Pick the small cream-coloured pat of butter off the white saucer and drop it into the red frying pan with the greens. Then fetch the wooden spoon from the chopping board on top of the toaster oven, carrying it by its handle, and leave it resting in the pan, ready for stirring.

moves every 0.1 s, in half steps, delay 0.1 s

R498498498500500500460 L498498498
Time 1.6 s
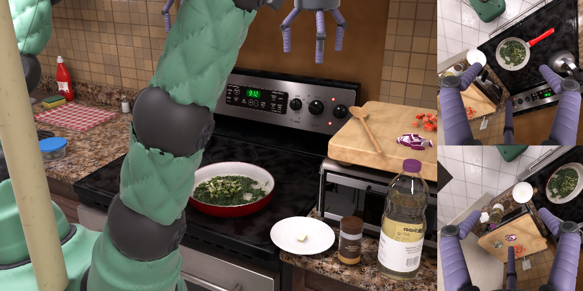C526 R544562477500600500415500553102e504517400 L477564549500600500415500553102e412524494

R496514503500498500460
R495540509500494500460
R492574519500490500500 L496496499
R489602526500486500500
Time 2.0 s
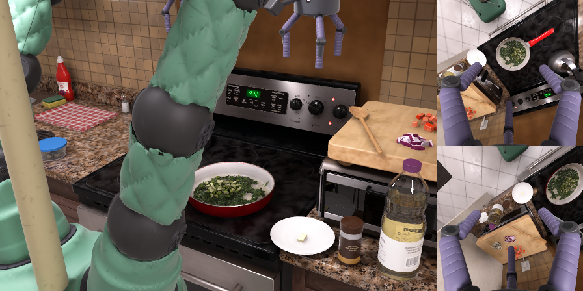C526 R544566478500600500414500551101e504517400 L477564549500600500415500553102e412524494

R490622532500484500460
R490630532502484500462
R492634533502482500500
R492634533502482498500
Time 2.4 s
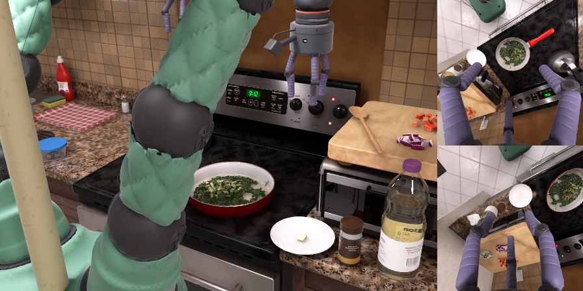C526 R543587483499600500410500543057e505519403 L477564549500600500415500553102e412524494

R494634533500482498500
R496634533500482498500 L498498498
R497634535502482500500
R499634534502482500500
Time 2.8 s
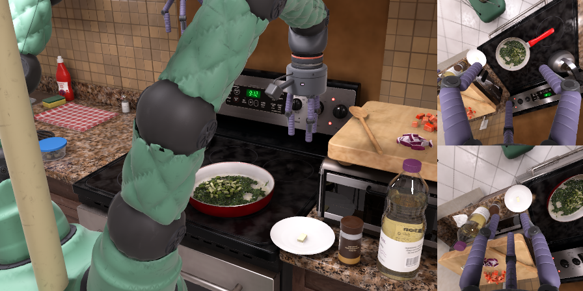C526 R543610489500600499406500533044e509522411 L477564549500600500415500553102e412524494

R501632534502482500500
R503632534502482500500
R505634536502484500500
R507634535502484498500
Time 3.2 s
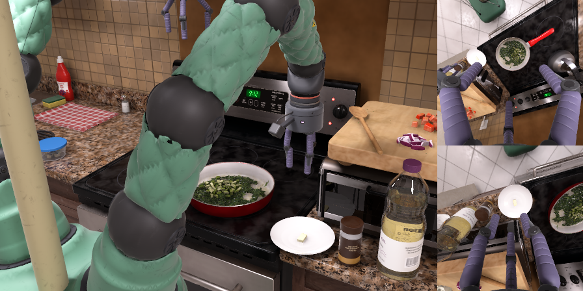C526 R543633495499600500403499524044e515529421 L477564549500600500415500553102e412524494

R507634537502482498500
R509632537502482498500
R509632537502482498500
R511630535502482500500
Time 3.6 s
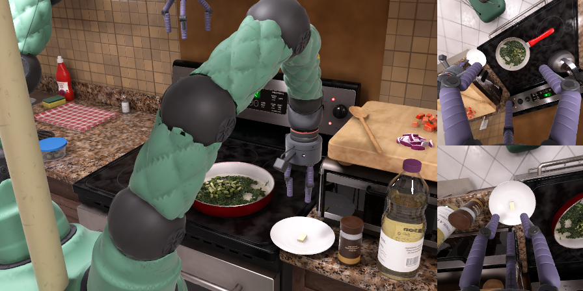C526 R545653501500600500401500515044e521540434 L477564549500600500415500553102e412524494

R510616531502484500500
R509594525502488498500
R506560517502492498500
R503530508
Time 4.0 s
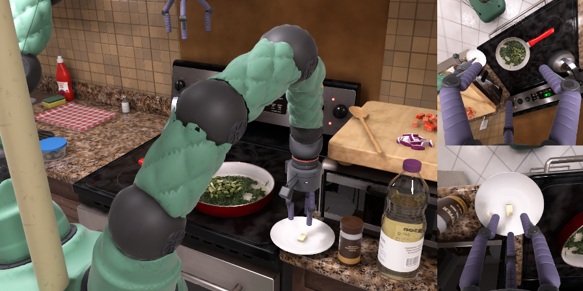C526 R547673506499600500400499506044e526553444 L477564549500600500415500553102e412524494

hold
R498500500
hold
hold
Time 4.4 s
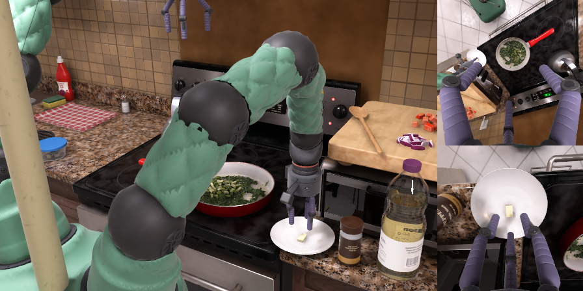C526 R547677507500600500400500504044e527556446 L477564549500600500415500553102e412524494

hold
hold
R498494498
hold
R498494498
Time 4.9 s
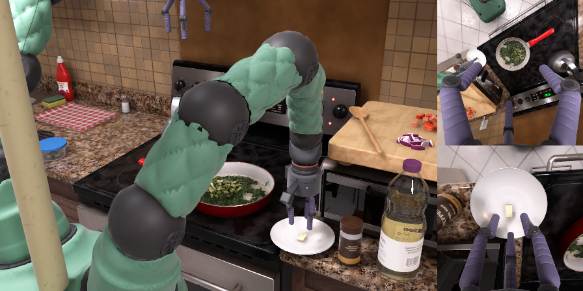C526 R547677507500600500400500504044e527556446 L477564549500600500415500553102e412524494

hold
hold
R497510496
R497526496
R499542496
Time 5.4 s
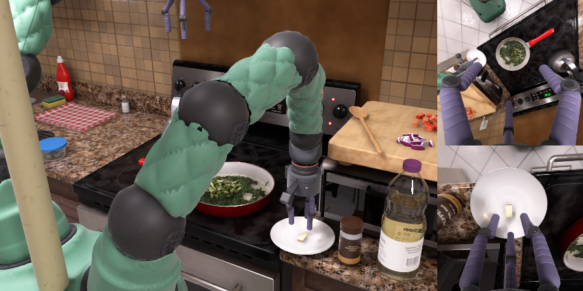C526 R547677507500600500400500504044e527556446 L477564549500600500415500553102e412524494

R500546498
R499542496
R499534496
R500520498
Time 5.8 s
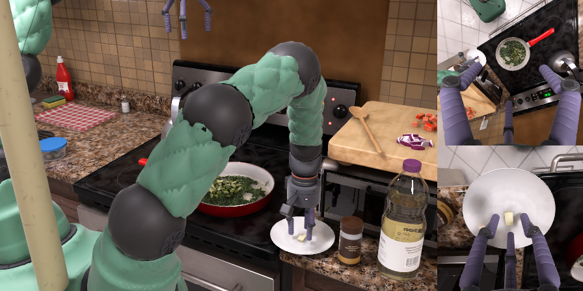C526 R547686507500600500400500504044e529561448 L477564549500600500415500553102e412524494

hold
hold
R498498498500500500475
hold
hold
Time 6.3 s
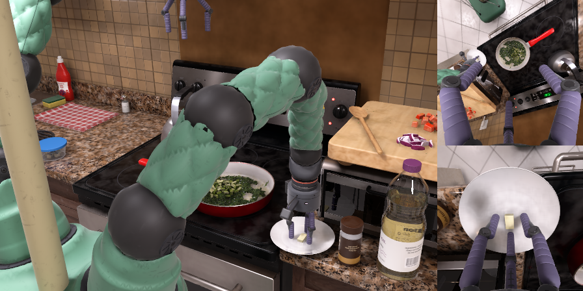C526 R547688507500600500400500504044e529563449 L477564549500600500415500553102e412524494

hold
hold
hold
R498492498
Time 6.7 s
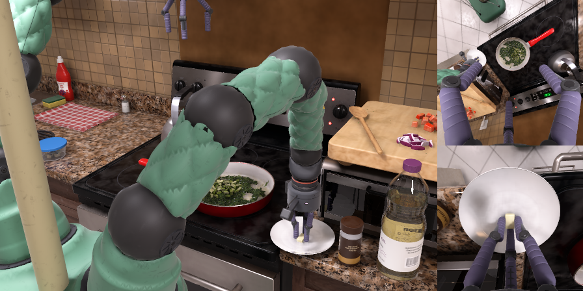C526 R547688507500600500400500504019e529563449 L477564549500600500415500553102e412524494

R498474498
R498450498
R500430498
R500424498
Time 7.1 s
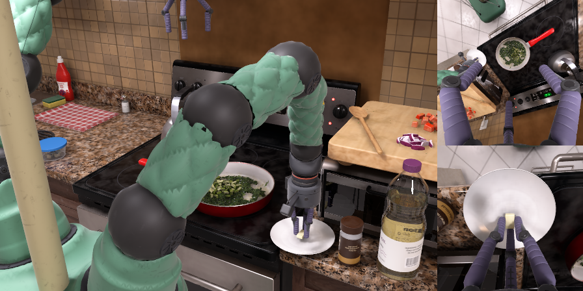C526 R547684507500600500400500504019e529561448 L477564549500600500415500553102e412524494

R498442498
R498466498
hold
hold
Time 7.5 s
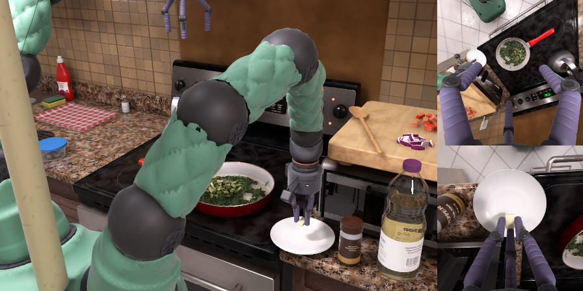C526 R547675507500600500400500504019e527555445 L477564549500600500415500553102e412524494

hold
hold
R480496517
R461498538
R436498565
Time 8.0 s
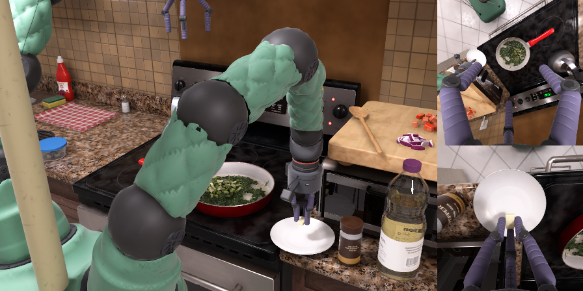C526 R547675507500600500400500504019e527554445 L477564549500600500415500553102e412524494

R420498581
R407496591
R404496596
R404496596
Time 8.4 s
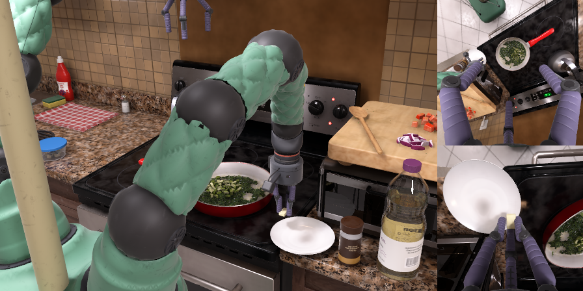C526 R535675520500600500400500504019e521557454 L477564549500600500415500553102e412524494

R404498596
R404500596
R404504596
R406508595
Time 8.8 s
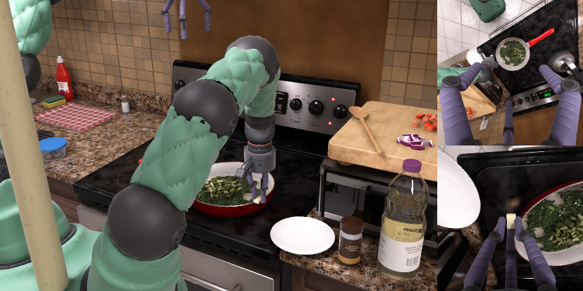C526 R520675536500600499400500504019e511562466 L477564549500600500415500553102e412524494

R406514593
R407520591
R411524587
R425524573
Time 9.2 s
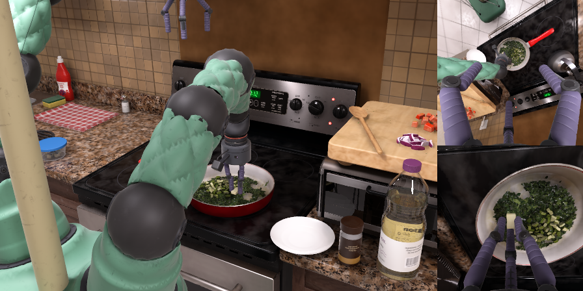C526 R506677551500600499400500504019e501571478 L477564549500600500415500553102e412524494

R445520554502500500533
R468512531
hold
hold
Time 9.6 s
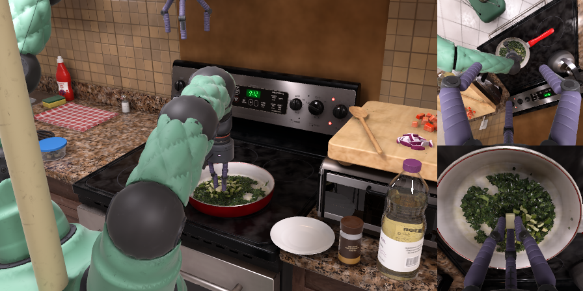C526 R494682564500600499400500504019e492581485 L477564549500600500415500553102e412524494

hold
hold
hold
hold
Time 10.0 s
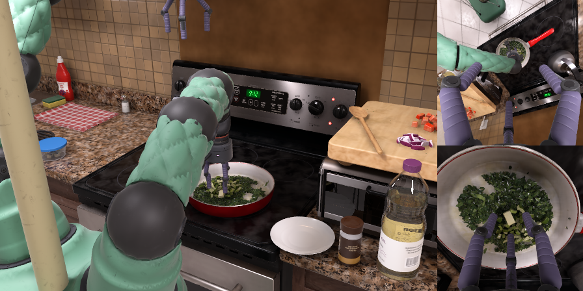C526 R493682564500600500400500504052e492582485 L477564549500600500415500553102e412524494

hold
hold
R501498496
hold
hold
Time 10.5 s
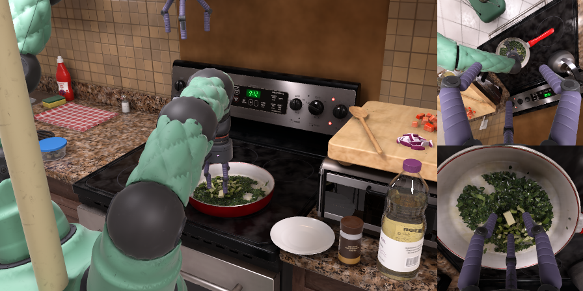C526 R493682564500600500400500504052e492582485 L477564549500600500415500553102e412524494

R518476487
R538454479
R562426469
R576410462
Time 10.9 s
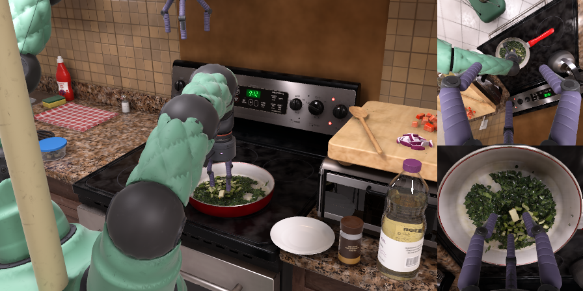C526 R497678562500600500400500504052e494579484 L477564549500600500415500553102e412524494

R585400458
R589398456
R589396456
R589396456
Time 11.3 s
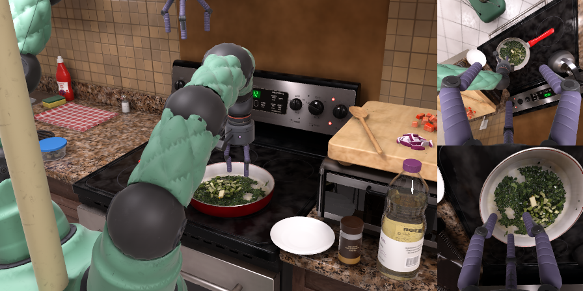C526 R511662556500600501400500504052e502567476 L477564549500600500415500553102e412524494

R589394456498502500500
R589396456
R589396456
R589398456
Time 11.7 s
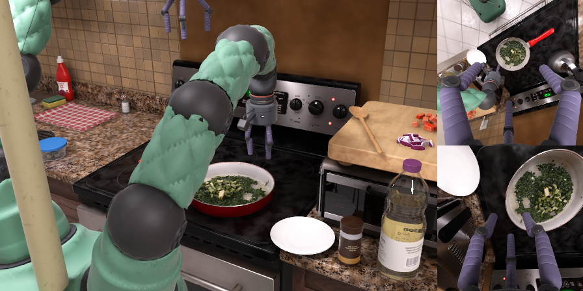C526 R526645549500600500400500505052e508557468 L477564549500600500415500553102e412524494

R591398456
R593402453
R598410450
R604418448
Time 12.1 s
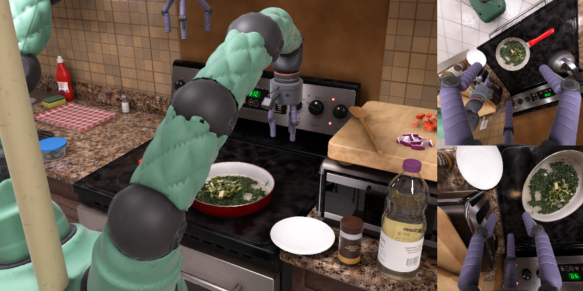C526 R539631542500600500400500505052e514550460 L477564549500600500415500553102e412524494

R610428445
R613438442500502500500
R617452440
R619464438
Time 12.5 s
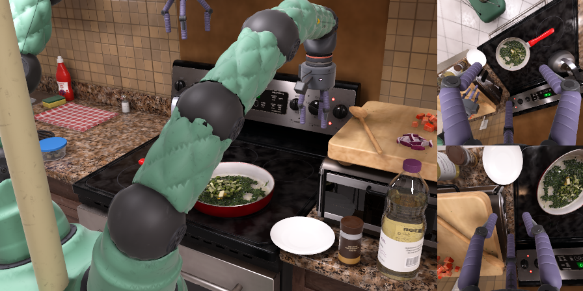C526 R560618532500600500400500505052e520548454 L477564549500600500415500553102e412524494

R618478436
R615488438
R598496447
R575500458
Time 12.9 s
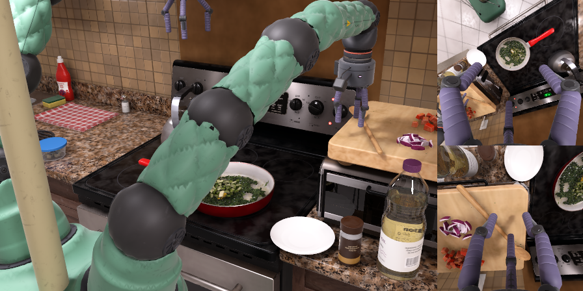C526 R580614522499600500400499506052e528551451 L477564549500600500415500553102e412524494

R545500474
hold
hold
hold
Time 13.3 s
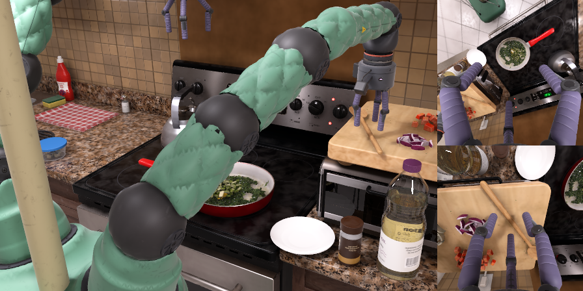C526 R588615518499600500400499506052e532555450 L478564549500600500415500553102e412524494

hold
hold
hold
hold
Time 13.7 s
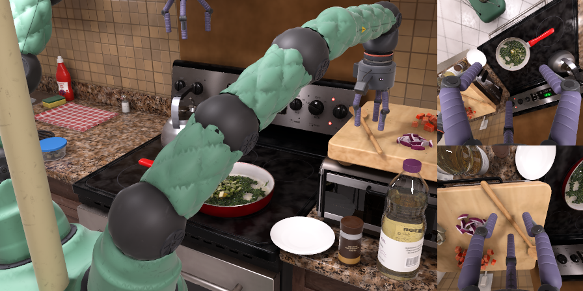C526 R588615518500600500400500506052e532555450 L477564549500600500415500553102e412524494

R492496499
hold
R492496499
hold
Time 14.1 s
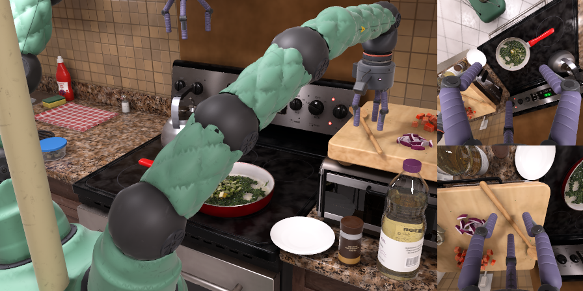C526 R587615518500600500400500506052e532555450 L477564549500600500415500553102e412524494

hold
hold
hold
hold
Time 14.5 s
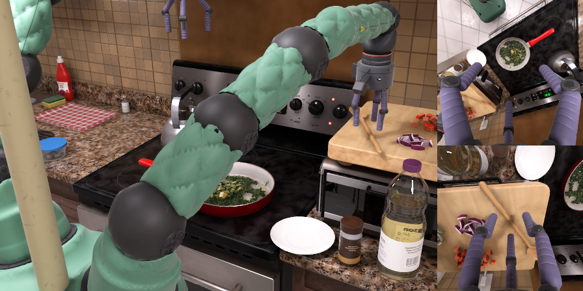C526 R587615518500600500400500506052e532555450 L477564549500600500415500553102e412524494

hold
hold
hold
hold
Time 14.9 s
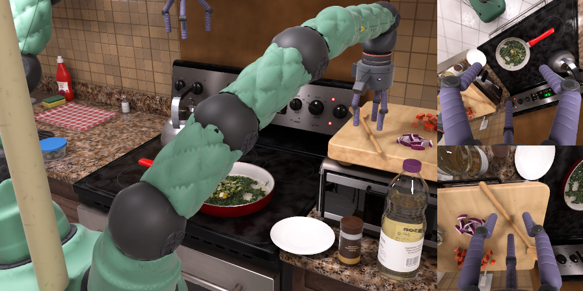C526 R587615518500600500400500506052e532555450 L477564549500600500415500553102e412524494

hold
hold
hold
hold
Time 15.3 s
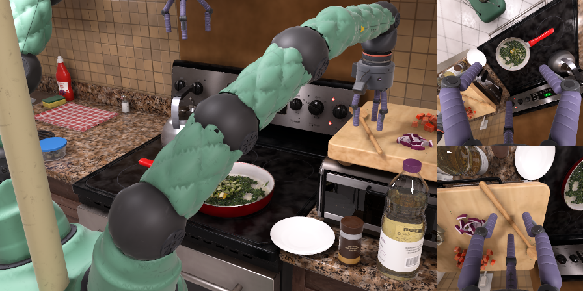C526 R587615518500600500400500506052e532555450 L477564549500600500415500553102e412524494

hold
hold
hold
hold
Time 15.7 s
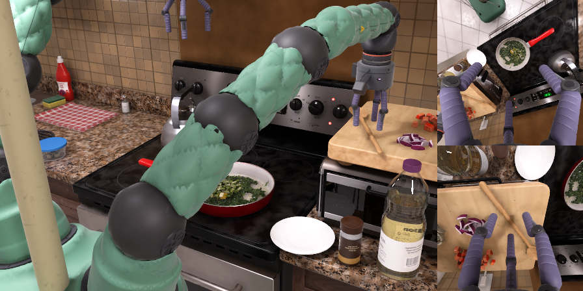C526 R587615518500600500400500506052e532555450 L477564549500600500415500553102e412524494

hold
hold
hold
hold
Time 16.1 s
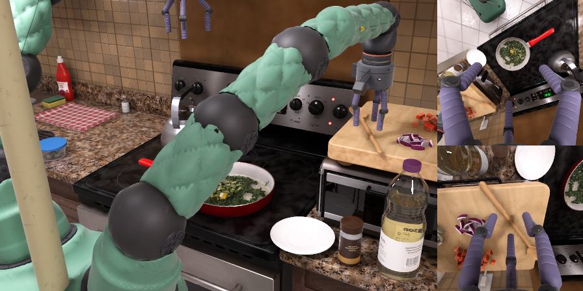C526 R587615518500600500400500506052e532555450 L477564549500600500415500553102e412524494

hold
hold
hold
hold
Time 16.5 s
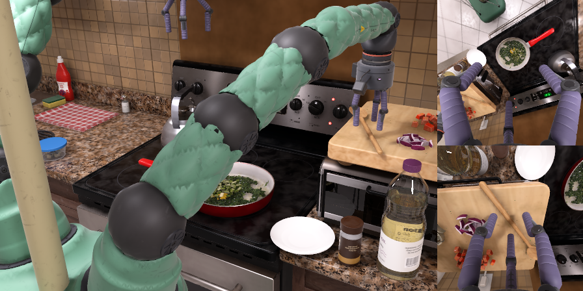C526 R587615518500600500400500506052e532555450 L477564549500600500415500553102e412524494

hold
hold
hold
hold
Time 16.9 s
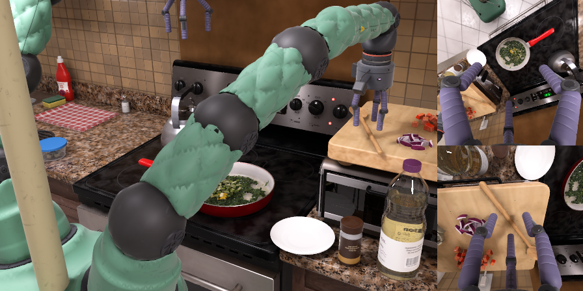C526 R587615518500600500400500506052e532555450 L477564549500600500415500553102e412524494

hold
hold
hold
hold
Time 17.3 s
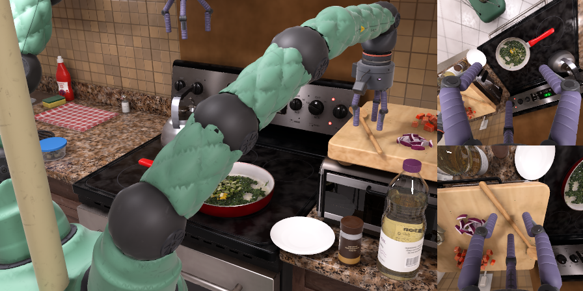C526 R587615518500600500400500506052e532555450 L477564549500600500415500553102e412524494

hold
hold
hold
hold
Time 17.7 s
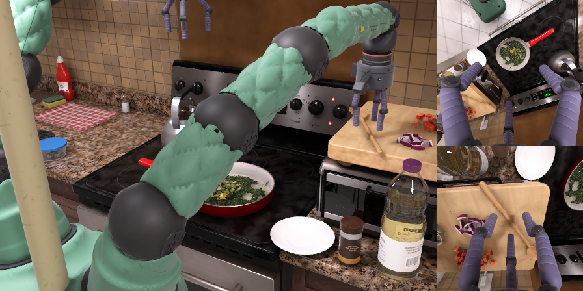C526 R587615518500600500400500506052e532555450 L477564549500600500415500553102e412524494

hold
hold
hold
hold
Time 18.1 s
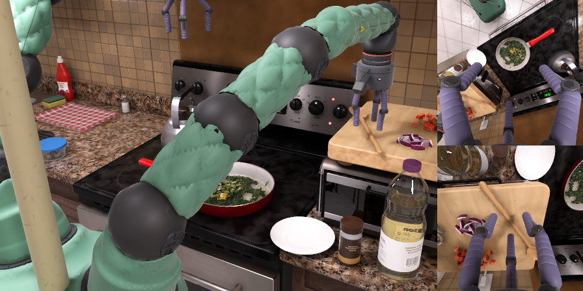C526 R587615518500600500400500506052e532555450 L477564549500600500415500553102e412524494

hold
hold
hold
hold
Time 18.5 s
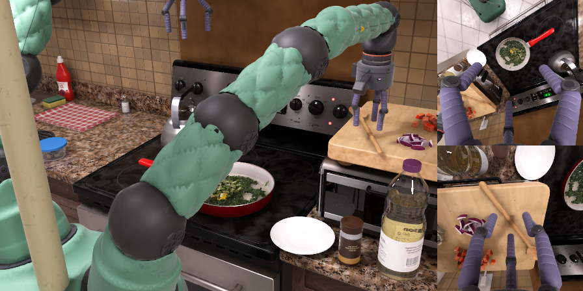C526 R587615518500600500400500506052e532555450 L477564549500600500415500553102e412524494

hold
hold
hold
hold
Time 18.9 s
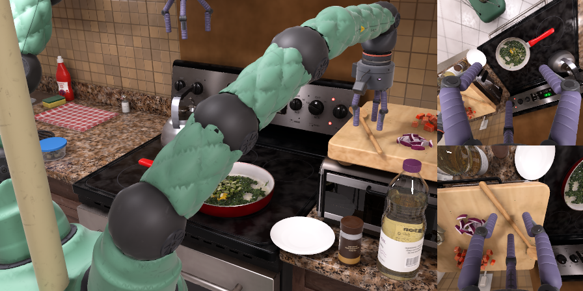C526 R587615518500600500400500506052e532555450 L477564549500600500415500553102e412524494

hold
hold
hold
hold
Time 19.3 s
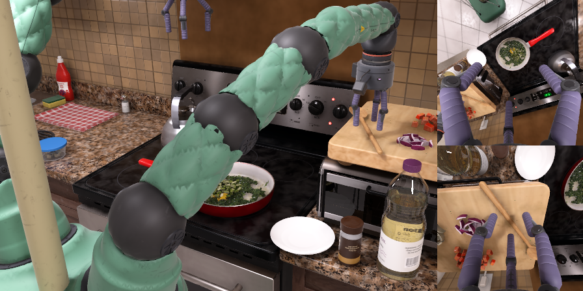C526 R587615518500600500400500506052e532555450 L477564549500600500415500553102e412524494

hold
hold
hold
hold
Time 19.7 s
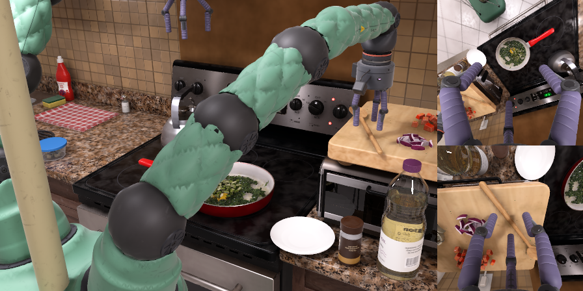C526 R587615518500600500400500506052e532555450 L477564549500600500415500553102e412524494

hold
hold
hold
hold
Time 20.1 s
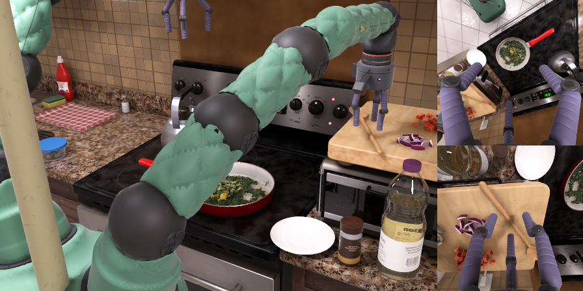C526 R587615518500600500400500506052e532555450 L477564549500600500415500553102e412524494

hold
hold
hold
hold
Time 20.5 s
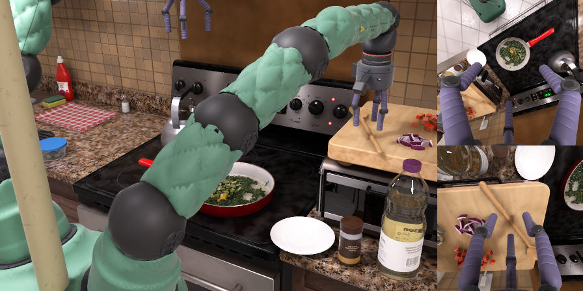C526 R587615518500600500400500506052e532555450 L477564549500600500415500553102e412524494

hold
hold
hold
hold
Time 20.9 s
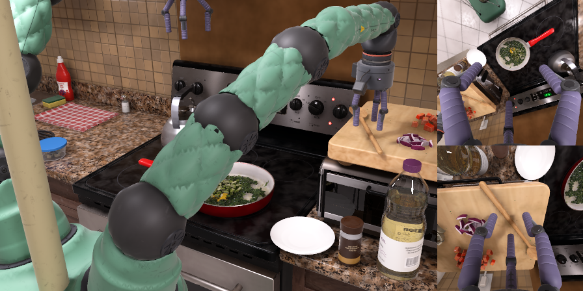C526 R587615518500600500400500506052e532555450 L477564549500600500415500553102e412524494

hold
hold
hold
hold
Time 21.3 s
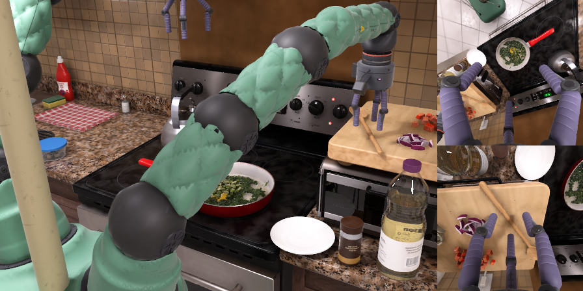C526 R587615518500600500400500506052e532555450 L477564549500600500415500553102e412524494

hold
hold
hold
hold
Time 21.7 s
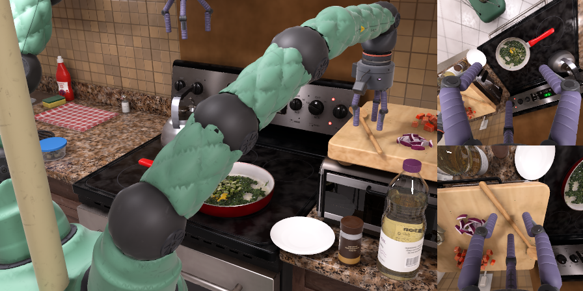C526 R587615518500600500400500506052e532555450 L477564549500600500415500553102e412524494

hold
hold
hold
hold
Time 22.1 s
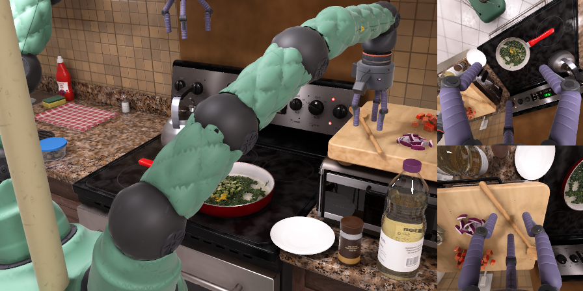C526 R587615518500600500400500506052e532555450 L477564549500600500415500553102e412524494

hold
hold
hold
hold
